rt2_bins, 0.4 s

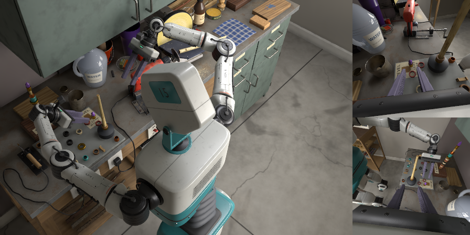R 488 -194 257, 6 66 -74, 100 -8 0, 44. L 622 -10 63, -7 -70 -71, -100 9 0, 37. Base. Camera -377 598 1436, 38 -50 -78, -78 -63 2

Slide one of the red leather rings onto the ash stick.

0 128 128 128 128 128 128 167 128 120 105 128 128 128 255 128 128 128
